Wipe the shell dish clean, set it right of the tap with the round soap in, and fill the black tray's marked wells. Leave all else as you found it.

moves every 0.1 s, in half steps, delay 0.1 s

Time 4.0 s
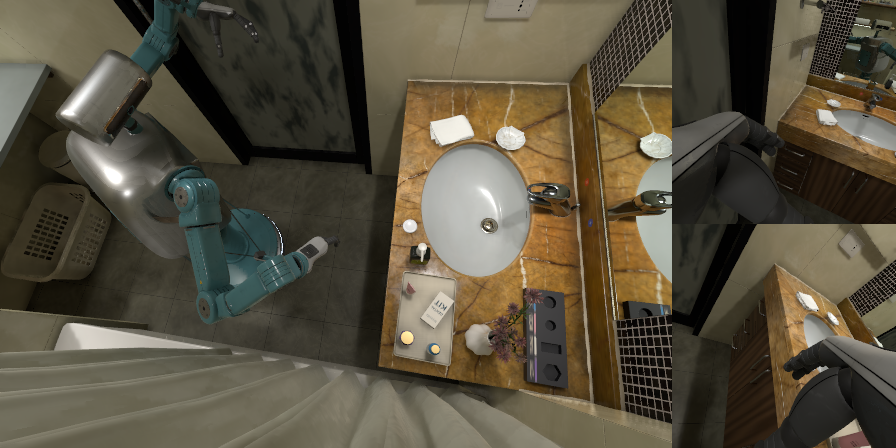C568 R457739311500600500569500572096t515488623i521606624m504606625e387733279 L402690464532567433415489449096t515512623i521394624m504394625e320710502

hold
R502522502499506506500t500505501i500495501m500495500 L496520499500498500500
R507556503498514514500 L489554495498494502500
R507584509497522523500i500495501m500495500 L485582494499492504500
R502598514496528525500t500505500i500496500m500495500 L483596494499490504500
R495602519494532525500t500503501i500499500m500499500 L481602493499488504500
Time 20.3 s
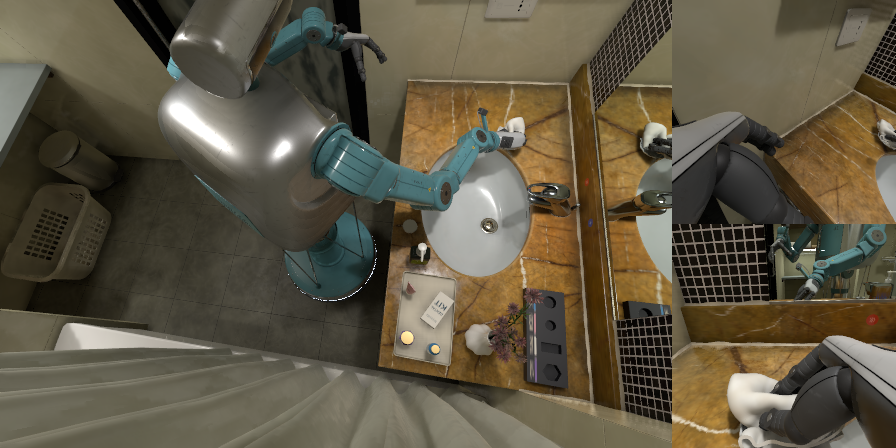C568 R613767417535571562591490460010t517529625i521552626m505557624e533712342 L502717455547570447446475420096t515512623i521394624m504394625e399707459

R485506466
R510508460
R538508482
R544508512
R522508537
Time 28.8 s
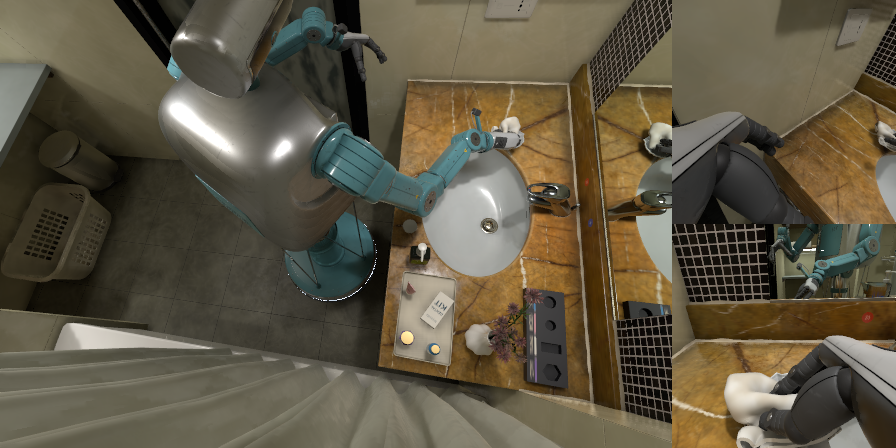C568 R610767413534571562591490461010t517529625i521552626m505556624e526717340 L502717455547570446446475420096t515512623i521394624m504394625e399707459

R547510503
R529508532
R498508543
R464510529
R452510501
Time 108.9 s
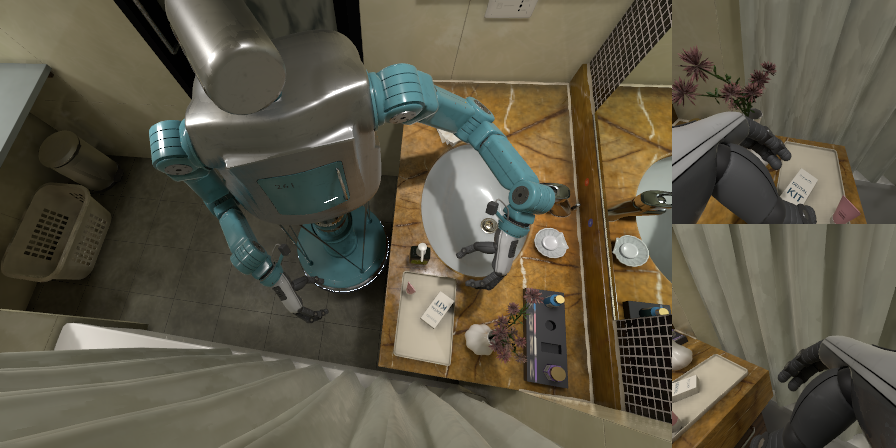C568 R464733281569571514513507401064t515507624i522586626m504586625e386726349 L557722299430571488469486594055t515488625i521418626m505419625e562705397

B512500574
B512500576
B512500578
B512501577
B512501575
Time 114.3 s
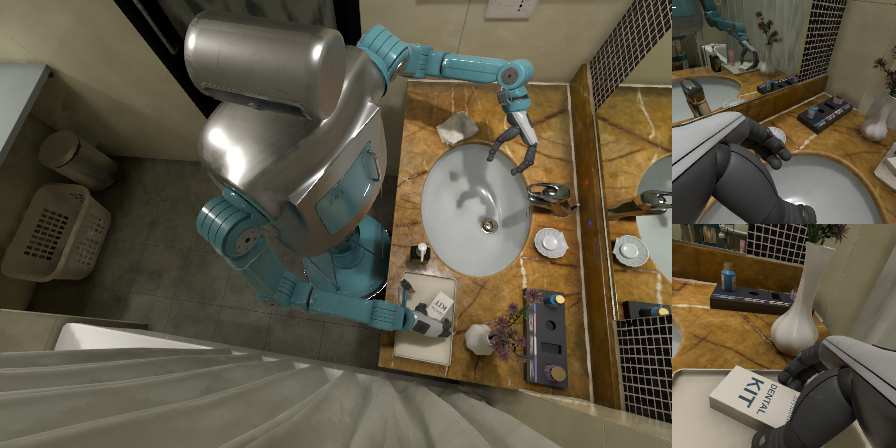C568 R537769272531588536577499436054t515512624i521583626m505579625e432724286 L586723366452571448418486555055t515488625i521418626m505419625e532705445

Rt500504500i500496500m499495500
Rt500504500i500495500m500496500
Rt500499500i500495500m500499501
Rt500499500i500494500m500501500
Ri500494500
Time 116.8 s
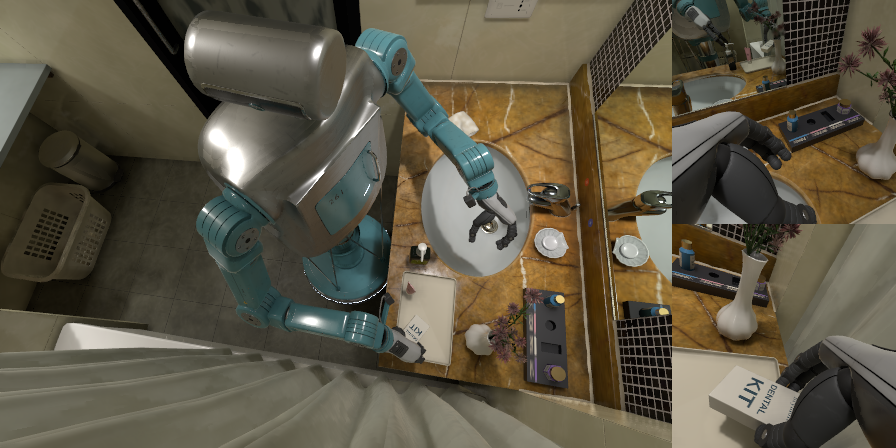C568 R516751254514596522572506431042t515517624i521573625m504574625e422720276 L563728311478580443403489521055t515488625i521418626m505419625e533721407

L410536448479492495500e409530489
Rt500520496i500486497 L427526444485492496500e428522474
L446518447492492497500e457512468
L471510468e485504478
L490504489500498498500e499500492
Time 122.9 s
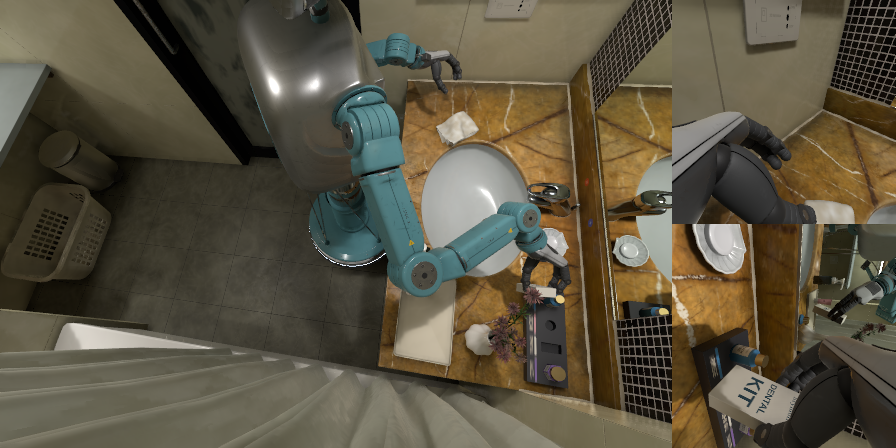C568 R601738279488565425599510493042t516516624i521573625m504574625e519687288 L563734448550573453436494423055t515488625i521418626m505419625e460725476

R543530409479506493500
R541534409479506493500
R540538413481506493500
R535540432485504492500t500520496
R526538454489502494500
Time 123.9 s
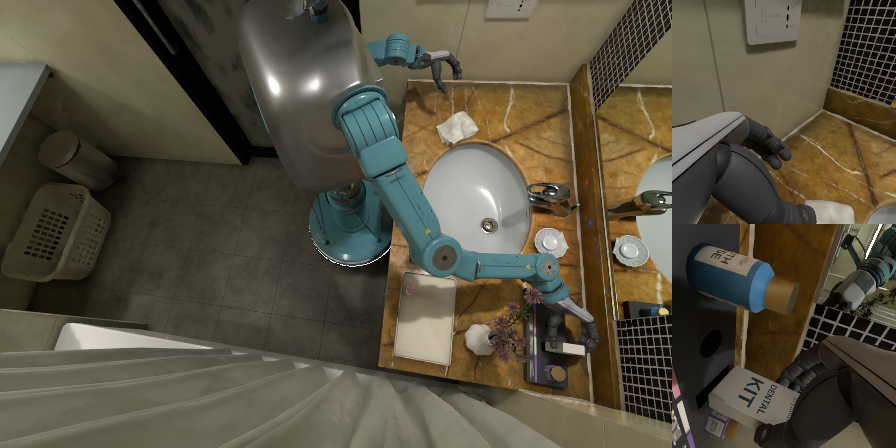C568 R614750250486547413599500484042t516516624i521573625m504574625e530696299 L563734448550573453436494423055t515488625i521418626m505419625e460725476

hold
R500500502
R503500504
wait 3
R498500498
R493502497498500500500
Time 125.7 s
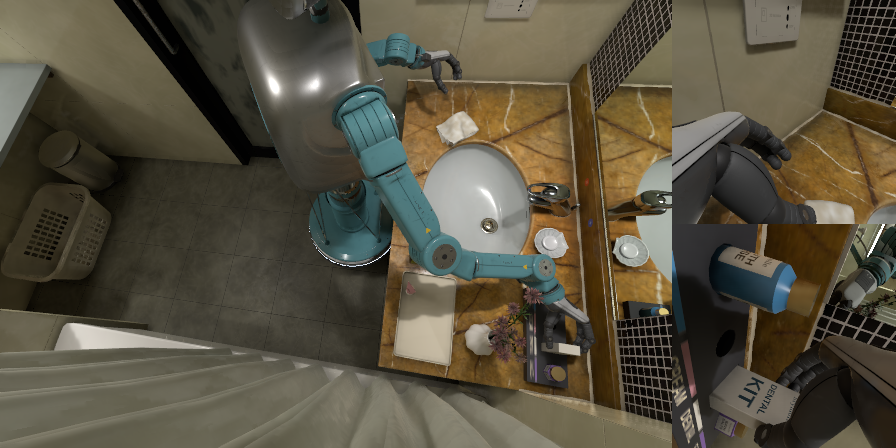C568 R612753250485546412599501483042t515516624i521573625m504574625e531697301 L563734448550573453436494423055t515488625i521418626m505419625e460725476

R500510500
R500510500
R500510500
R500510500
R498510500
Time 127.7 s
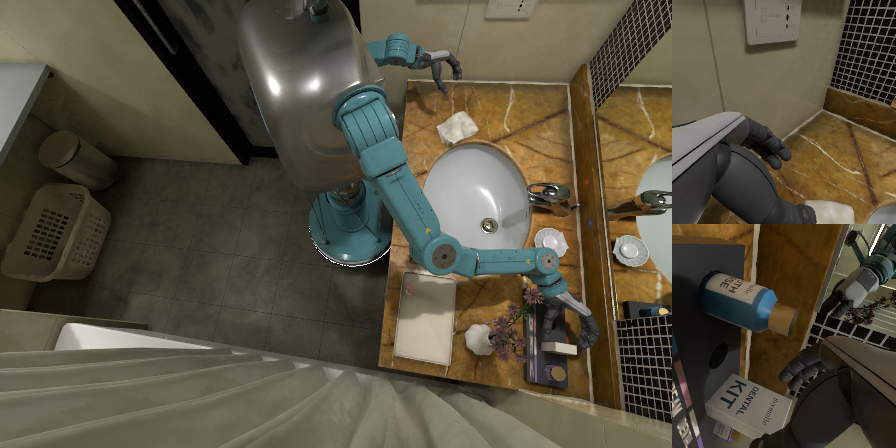C568 R614748257483549415598502482070t515504624i521589626m504588625e530696299 L563734448550573453436494423055t515488625i521418626m505419625e460725476

R494436574526502514500e496470472
R489444576529496518500e500468474
R487454575529492520500
R484458571527488522500
R483460567527486520500
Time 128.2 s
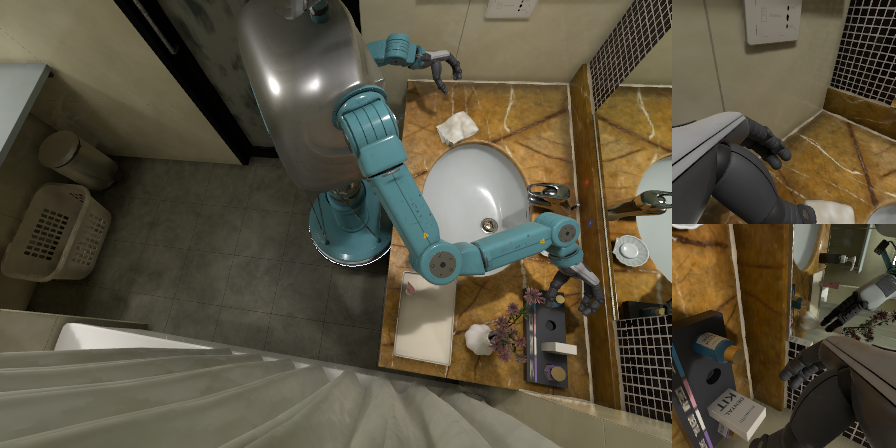C568 R611734277478566428597521490070t515504624i521589626m504589625e529689293 L563734448550573453436494423055t515488625i521418626m505419625e460725476

R483464563527484520500
R479468562525480519500
R474470558523476517500
R471472555521474517500
R467476551519474518500
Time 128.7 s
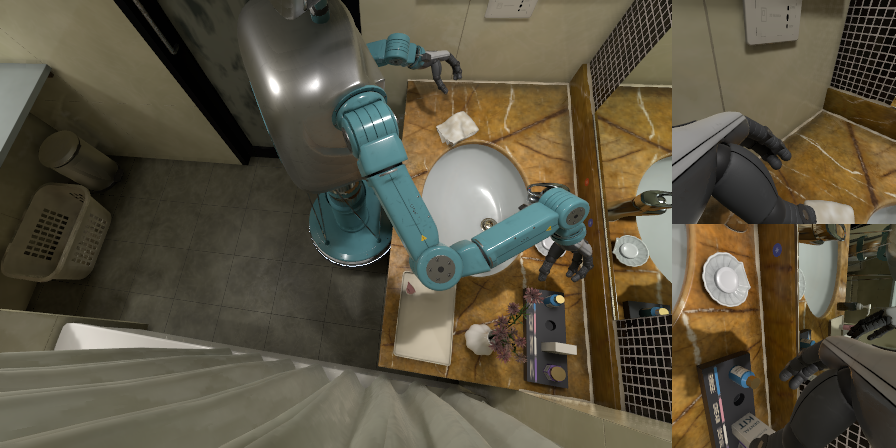C568 R605726293480576439592536515070t515504624i521589626m504589625e527684289 L563734448550573453436494423055t515488625i521418626m505419625e460725476

R463480550516472516500
R456484545516470514500
R449488540516470514500
R441496537514470514500
R434502532512470512500
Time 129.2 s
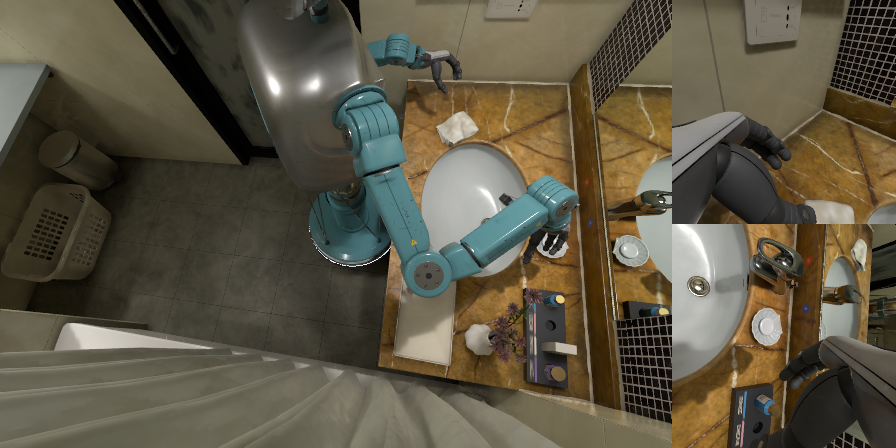C568 R593722305486582445579543544070t515504624i521589626m504589625e520683286 L563734448550573453436494423055t515488625i521418626m505419625e460725476

R419510524512470510500
R405514514512470510500
R399514498509474509500
R398512482507476507500
R411504458507472503500
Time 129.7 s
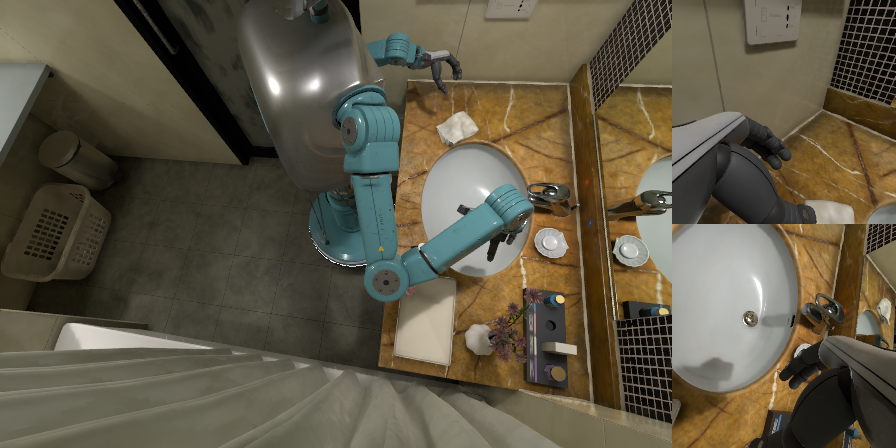C568 R569725307494586450561543567070t515504624i521589626m504589625e497691287 L563734448550573453436494423055t515488625i521418626m505419625e460725476

R428494436508470497500
R456490417508472489500
R477492410509476480500
R485500413510478474500
R480512420510480472500
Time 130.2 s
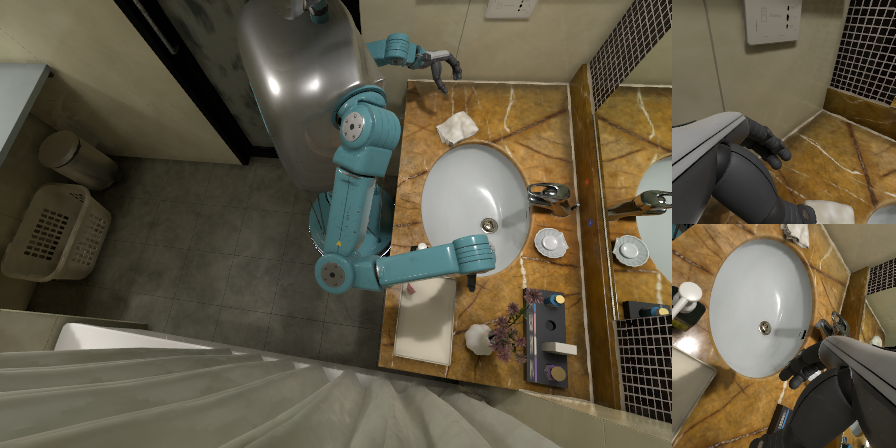C568 R558724288518589459547529583070t515504624i521589626m504589625e475693293 L563734448550573453436494423055t515488625i521418626m505419625e460725476

R460530435510480474500
R437546453511480478500e445524550
R420556475510480484500
R415558498509480491500
R411552517509480495500
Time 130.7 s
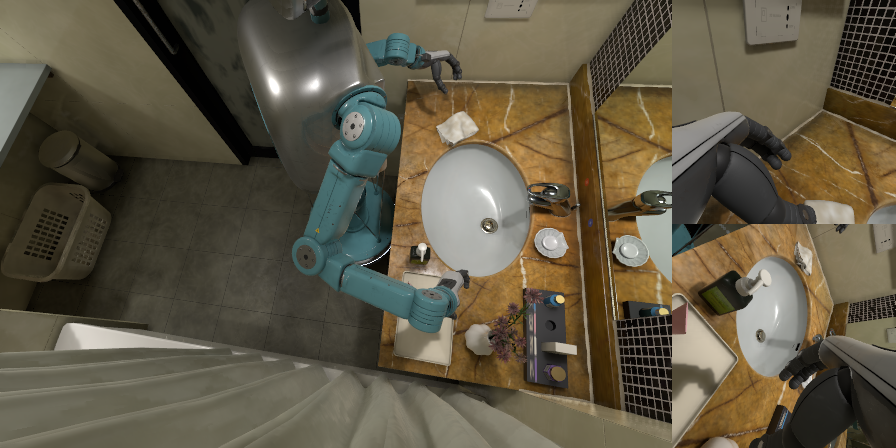C568 R542735278540588474535512593070t515504624i521589626m504589625e461698305 L563734448550573453436494423055t515488625i521418626m505419625e460725476

R411548527510482499500
R412542537510482501500
R413536543512482502500
R423528543512484502500
R439520539510488503500
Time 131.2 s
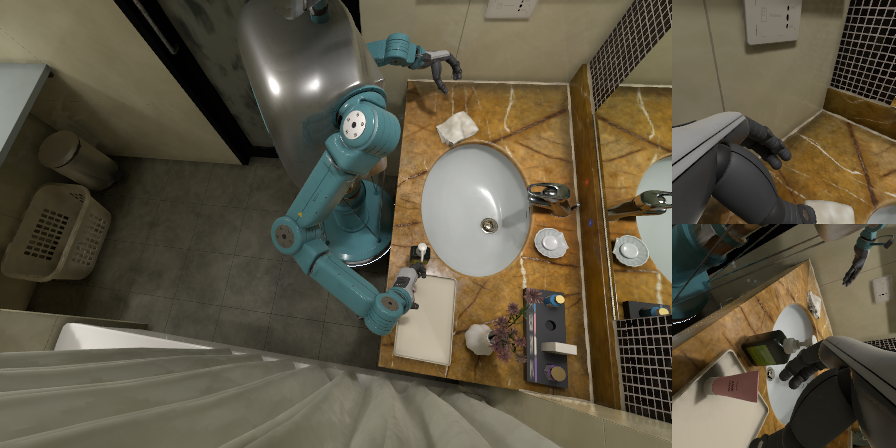C568 R520746288543589489519502598070t515504624i521589626m504589625e448697318 L563734448550573453436494423055t515488625i521418626m505419625e460725476

R465512523
R487504508502498502500
hold
hold
hold
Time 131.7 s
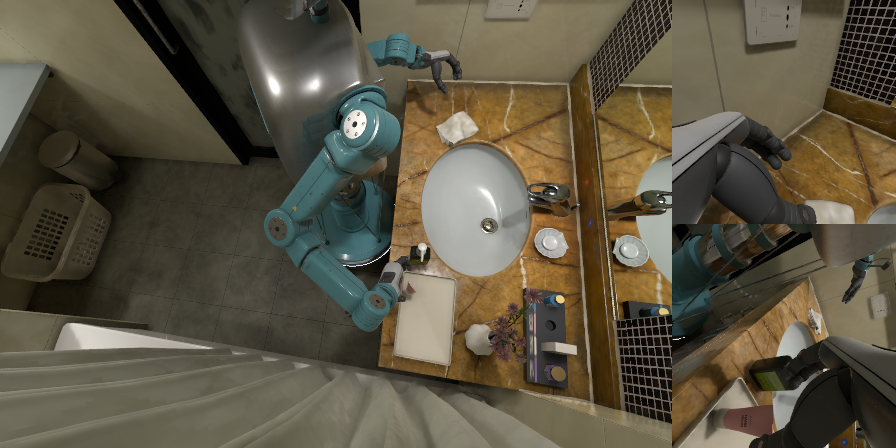C568 R515747292543590493516500599070t515504624i521589626m504589625e446696320 L563734448550573453436494423055t515488625i521418626m505419625e460725476

hold
hold
R500500498
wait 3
R508520497500498500500t500506500i500496500m500495500
R514540496
R516548496500500498500i500496500m500495500
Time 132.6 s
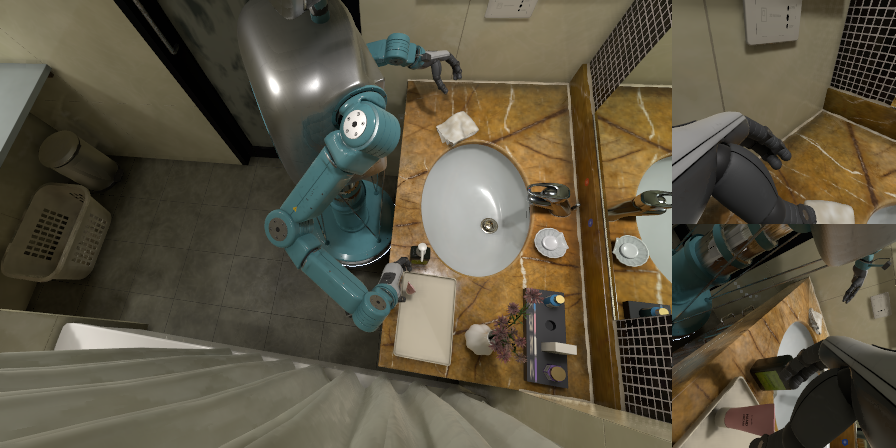C568 R516750291543590493516500599065t515507624i521587626m504587625e448698319 L563734448550573453436494423055t515488625i521418626m505419625e460725476

R516546496t500505500i500496500m500495500
R514542496t500504500i500496500m500495500
R512538498t500504500i500496500m500495500
R510530499t500504500i500495500m500495500
R508522499t500504500i500495500m500495500
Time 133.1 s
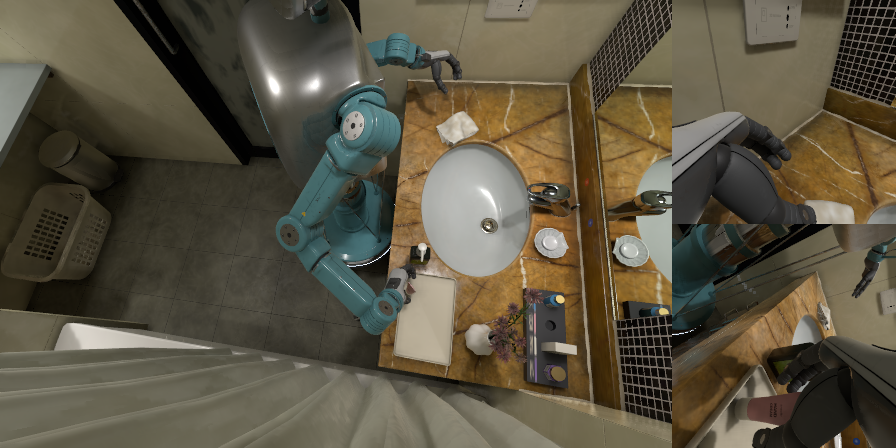C568 R520761290544590493516500599052t515513624i521581626m504579625e453702319 L563734448550573453436494423055t515488625i521418626m505419625e460725476

R504512499t500504500i500495500m500495500
Rt500504500i500494500m500495500
Rt500504500i500494500m500495500
R500500500t500504500i500494500m500495500
Rt500504500i500494500m500495500
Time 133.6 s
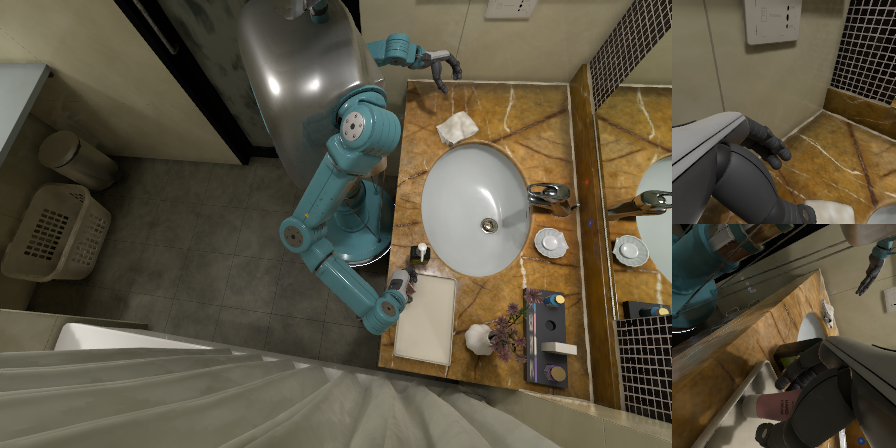C568 R520764290544590493516500599038t515519624i521572626m504571625e454703318 L563734448550573453436494423055t515488625i521418626m505419625e460725476

Rt500504500i500494500m500495500
Rt500504500i500494500m500495500
Rt500505500i500494500m500495500
Rt500505500i500494500m500495500
Rt500505500i500494500m500495500
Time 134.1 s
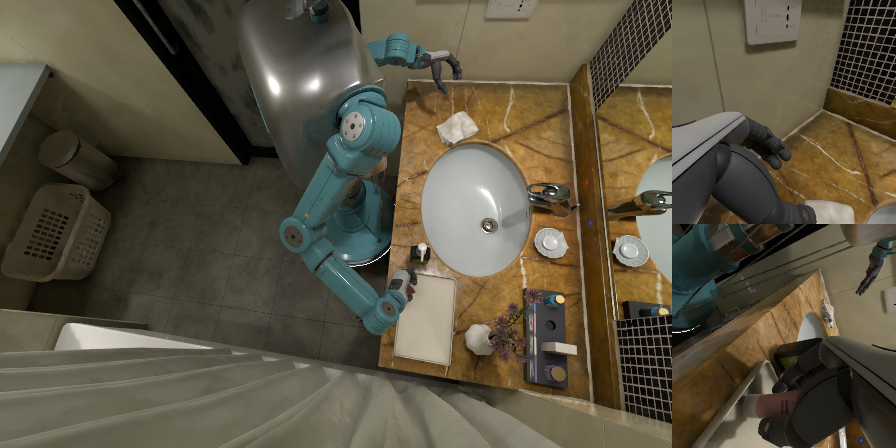C568 R520764290544590493516500599024t515525624i521563626m504564625e454703318 L563734448550573453436494423055t515488625i521418626m505419625e460725476

Rt500500499i500499500m500495500
Rm500495500
Rm500495500
Rm500495500
Rm500497500
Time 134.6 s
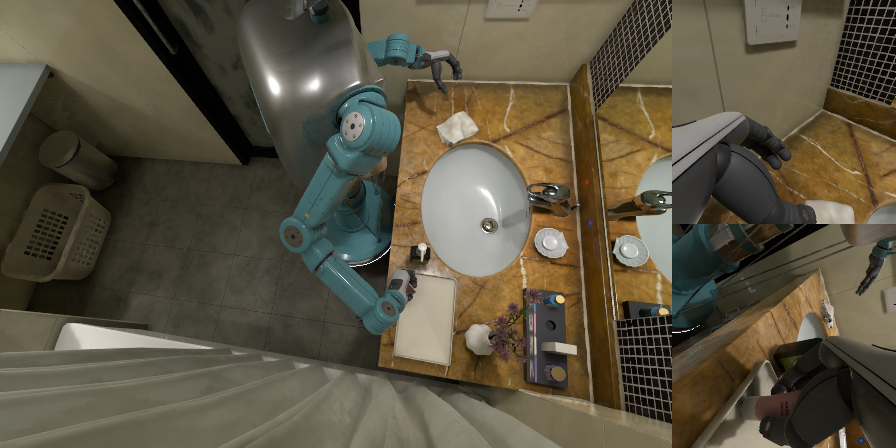C568 R520764290544590493516500599020t515525624i521562626m504557625e454703318 L563734448550573453436494423055t515488625i521418626m505419625e460725476

Rt500509499i500492498m500498499
Rt501518496i500487496m500497497
Rt502524493i499484494m500494496
Rt502518495i499488495m500495497
R500498500t502518495i499487495m501494497
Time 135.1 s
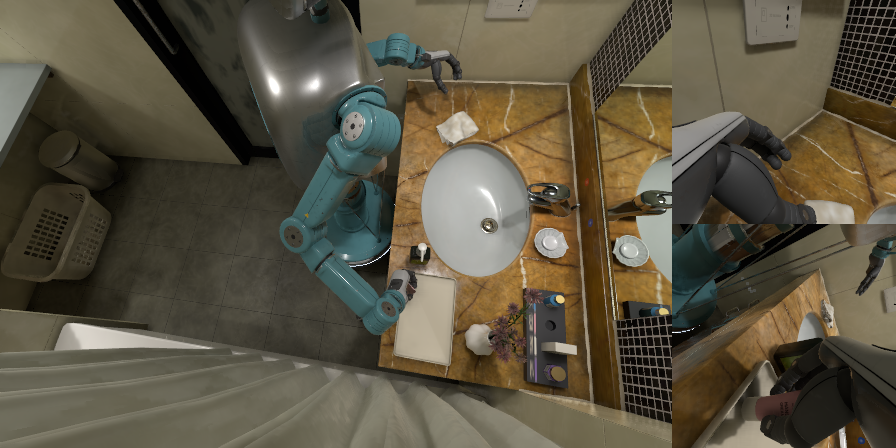C568 R520764290544590493516500599016t514527624i521560626m504556625e454703318 L563734448550573453436494423055t515488625i521418626m505419625e460725476

R500482500m501494498
R502462500
R506440501498504500500
R514422502498508500500
R529410502496516501500t503520494e488488500
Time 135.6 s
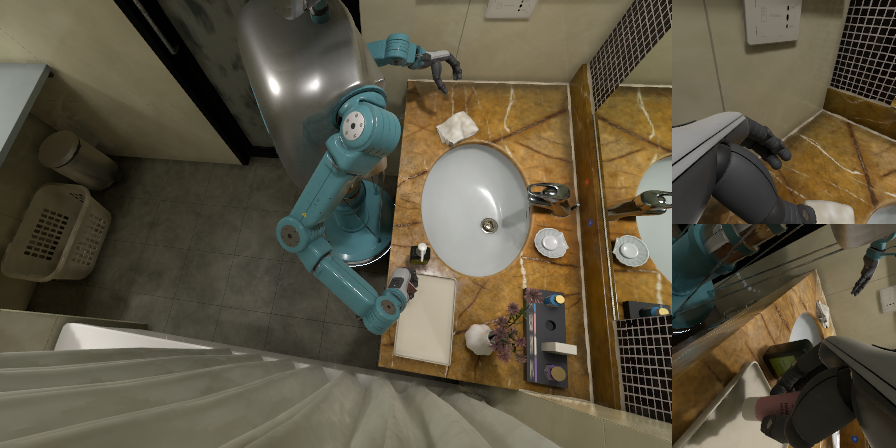C568 R521754290543590491518501598016t514527624i521560625m504555625e450699318 L563734448550573453436494423055t515488625i521418626m505419625e460725476

R545410504492526501500t504523493i499485495m500493497
R557428504490532501500t504525492i499483494m500492496
R563448505490534499500t504526491
R565466505490536499500i499482493m501492496
R565478505490536499500
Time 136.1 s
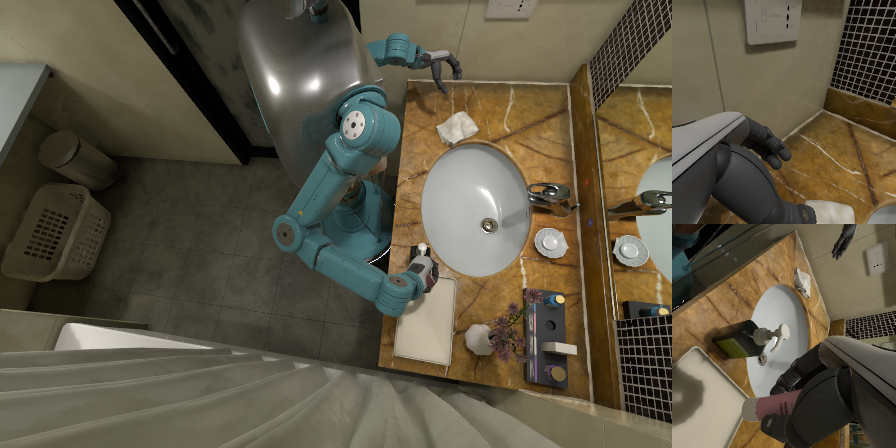C568 R535735290537589474542509590015t515528624i521560626m503555625e452700317 L563734448550573453436494423055t515488625i521418626m505419625e460725476

R565488505490536501500t503519495i499486495m501494498
R565496505490536501500t503518495i499487495m501495498
R565500505490536499500t503521494i498485494m501494497e549538501
R565504505488536500500t504523492i498484493m501493496e557542506
R565508505488538502500t504526491i498483493m500492496
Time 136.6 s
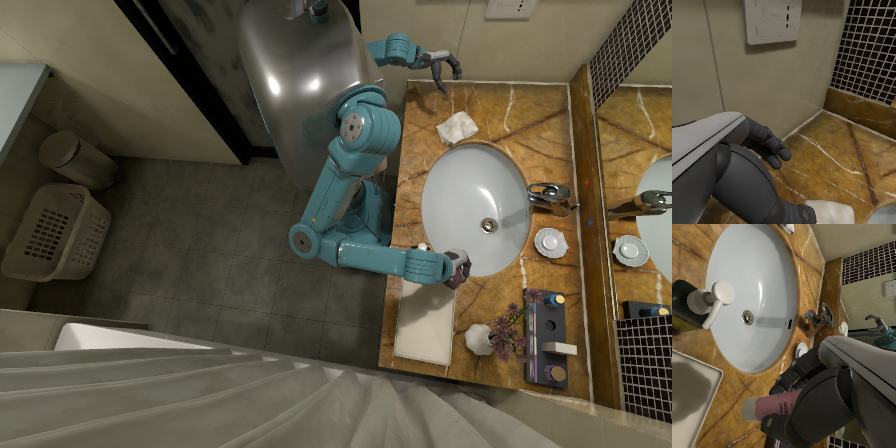C568 R552733290524586455569517570015t515527624i521559626m504555625e464708316 L563734448550573453436494423055t515488625i521418626m505419625e460726476

R565508503490538499500
R567510500490536499500
R566510499490536499500
R566508497492538499500
R566508495494538499500
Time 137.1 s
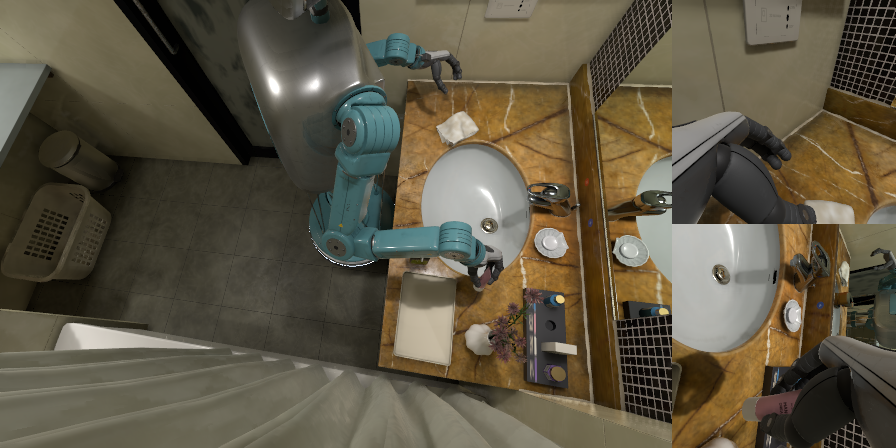C568 R569736290506581442588523541015t515527624i521560625m503554625e484717318 L563734448550573453436494423055t515488625i521418626m505419625e460725476

R566508493494536499500
R565508489493536497500
R564510485495538497500e583512526
R564510483495538495500
R564508479497536492500
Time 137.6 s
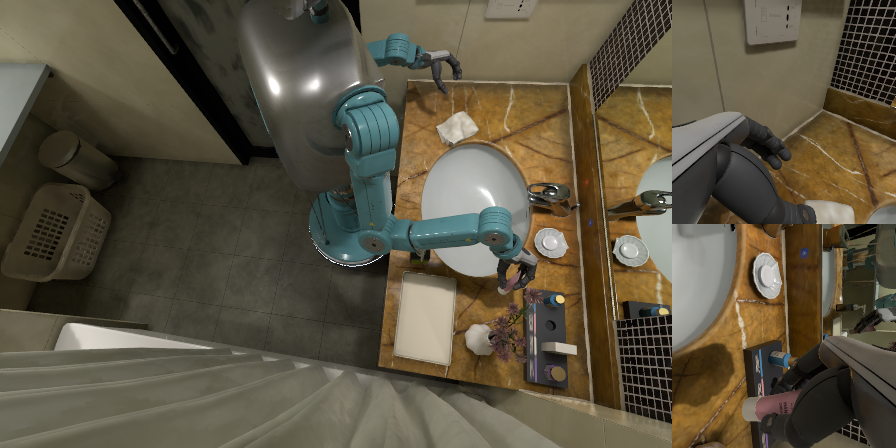C568 R585738287486578440597522507015t515527624i521560625m503554625e507721323 L563734448550573453436494423055t515488625i521418626m505419625e460725476

R561508475501536492500
R558508467503534490500
R555506462504534487500
R550506456506534485500
R547508451508532483500
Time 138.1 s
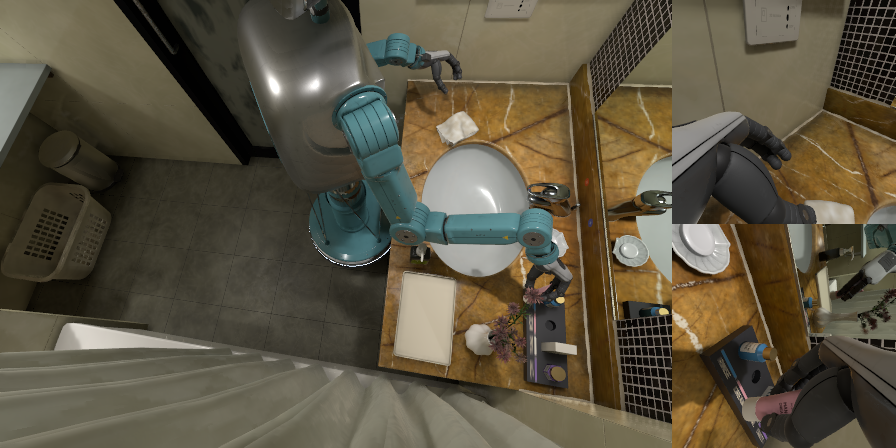C568 R601740279474581448596514474015t515527624i521560625m503554625e526717326 L563734448550573453436494423055t515488625i521418626m505419625e460725476

R545514449507532481500
R544522451507532481500
R540534454508532483500
R536550456506532485500
R526560468505528489500
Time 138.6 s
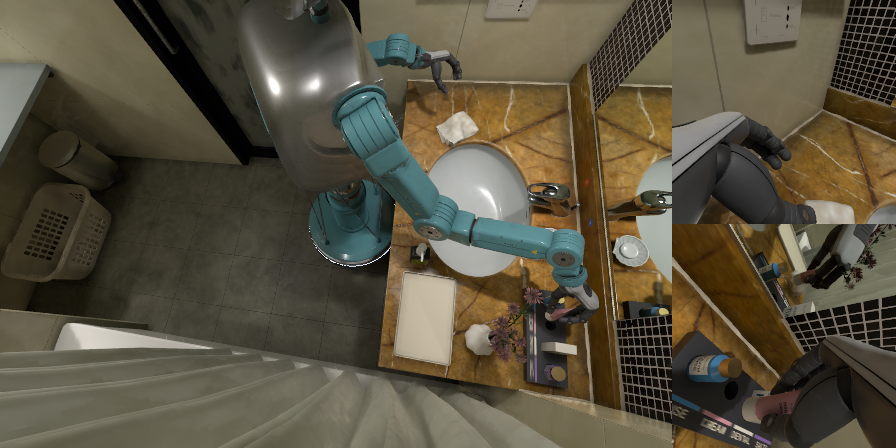C568 R612746267473588461585503447015t515527624i521560625m503554625e540709325 L563734448550573453436494423055t515488625i521418626m505419625e460725476

R514564484503520493500
R505544493
R502520498500502498500
Rt503524492i499484494m501494497
Rt503519494i500488495m501496498
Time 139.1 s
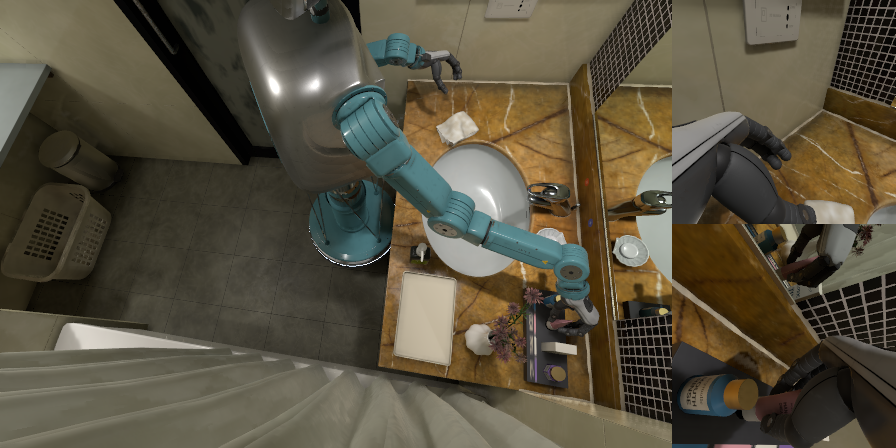C568 R615756263472590466578500437015t515527624i521560625m503554625e544705325 L563734448550573453436494423055t515488625i521418626m505419625e460725476

hold
R498500500
R498500500499500496500i499487496
R496502501500500488500
R496504501502500486500
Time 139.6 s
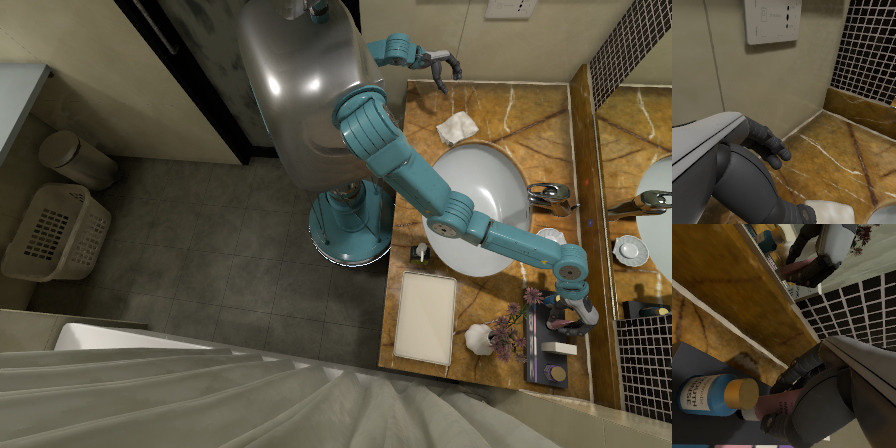C568 R615756263474590466578498437015t515528624i522560626m504555625e542707325 L563734448550573453436494423055t515488625i521418626m505419625e460725476

R498508500
R500510500
R500510500
R500506500
R500504500
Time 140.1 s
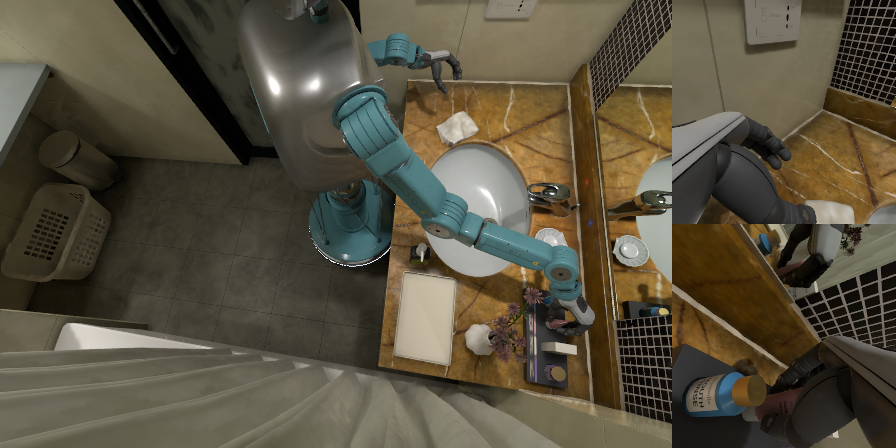C568 R615758263479592467577495437015t515528624i522560626m504555625e540708325 L563734448550573453436494423055t515488625i521418626m505419625e460725476

R500506500
R500510500
R500510500
R500510500
R500510500
